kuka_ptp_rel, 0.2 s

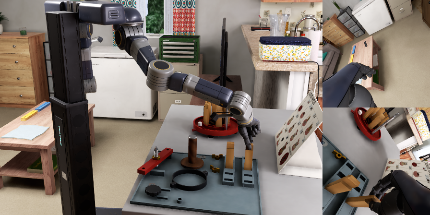R joints 99 69 -88 34 118 -69 -118, 286 -706 129, 17 -24 -96, 82 58 0, 4, tips 15 36 125, 24 55 126, 6 55 126, -10 40 66, -21 39 59. L joints 45 9 17 134 0 -110 -1, 238 449 255, 0 -9 -100, -48 -87 8, 96, tips 15 12 123, 21 -106 124, 4 -106 125, -13 -107 122, -28 -104 102. Torso joints 699. Base. Camera -802 -1464 715, 61 72 -32, 76 -65 -1

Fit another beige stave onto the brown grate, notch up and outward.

R: PTP_REL {A1 1.35, A2 1.28, A3 0.26, A4 2.82, A5 -0.59, A6 -0.56, A7 2.25}
R: GRIP(0.0)
R: SET_thumb({thumb_x 0.9, thumb_y 7.8, thumb_z -3.3})
R: SET_index({index_x -0.7, index_y -3.8, index_z -2.4})
R: SET_middle({middle_x -0.1, middle_y -3.2, middle_z -1.9})
R: SET_ring({ring_x 0.0, ring_y 0.0, ring_z -1.0})
R: SET_little({little_x 1.3, little_y -0.1, little_z -2.2})
L: PTP_REL {A1 0.05, A2 0.01, A3 0.04, A4 -0.04, A5 0.05, A6 0.02, A7 -0.05}
